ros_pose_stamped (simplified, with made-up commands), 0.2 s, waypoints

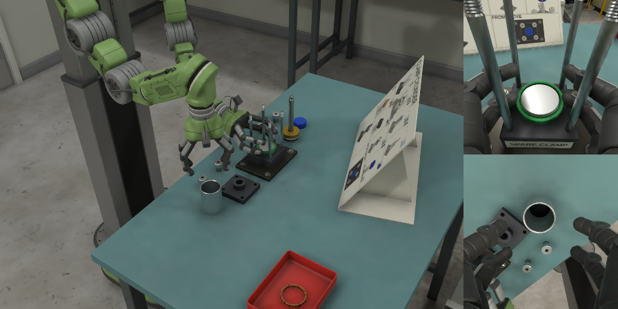R 560 -252 155, 0 -1 -100, -71 -71 0, 71, tips 19 -44 147, 18 43 147, -18 43 146, -18 -43 147. L 570 3 75, 97 0 -24, 0 -100 0, 47, tips 18 31 147, 18 -32 147, -18 -34 147, -18 33 147. Base. Camera 1224 -984 935, -49 62 -61, 81 59 -5
right_pose: {position: {x: 0.5604, y: -0.2520, z: 0.1552}, orientation: {x: 0.924, y: -0.381, z: 0.003, w: 0.003}}
right_gripper: {position: 0.0710}
right_thumb: {thumb_x: 0.0186, thumb_y: -0.0435, thumb_z: 0.1467}
right_index: {index_x: 0.0184, index_y: 0.0434, index_z: 0.1469}
right_middle: {middle_x: -0.0184, middle_y: 0.0435, middle_z: 0.1465}
right_ring: {ring_x: -0.0184, ring_y: -0.0432, ring_z: 0.1469}
left_pose: {position: {x: 0.5698, y: 0.0028, z: 0.0751}, orientation: {x: 0.788, y: 0.000, z: 0.616, w: 0.003}}
left_gripper: {position: 0.0472}
left_thumb: {thumb_x: 0.0183, thumb_y: 0.0314, thumb_z: 0.1467}
left_index: {index_x: 0.0184, index_y: -0.0318, index_z: 0.1467}
left_middle: {middle_x: -0.0184, middle_y: -0.0338, middle_z: 0.1468}
left_ring: {ring_x: -0.0184, ring_y: 0.0333, ring_z: 0.1466}
base: {forward: 0.0000, left: 0.0000, turn_left: 0.000}

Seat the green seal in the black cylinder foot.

right_pose: {position: {x: 0.5602, y: -0.2520, z: 0.1554}, orientation: {x: 0.924, y: -0.381, z: 0.003, w: 0.003}}
right_thumb: {thumb_x: 0.0186, thumb_y: -0.0437, thumb_z: 0.1467}
right_index: {index_x: 0.0184, index_y: 0.0438, index_z: 0.1469}
right_middle: {middle_x: -0.0184, middle_y: 0.0436, middle_z: 0.1469}
right_ring: {ring_x: -0.0184, ring_y: -0.0433, ring_z: 0.1469}
left_pose: {position: {x: 0.5699, y: 0.0034, z: 0.0723}, orientation: {x: 0.788, y: 0.000, z: 0.616, w: 0.003}}
left_gripper: {position: 0.0474}
left_thumb: {thumb_x: 0.0183, thumb_y: 0.0316, thumb_z: 0.1467}
left_index: {index_x: 0.0184, index_y: -0.0322, index_z: 0.1463}
left_middle: {middle_x: -0.0184, middle_y: -0.0048, middle_z: 0.1388}
left_ring: {ring_x: -0.0184, ring_y: 0.0065, ring_z: 0.1388}
base: {forward: -0.0001, left: 0.0000, turn_left: 0.000}
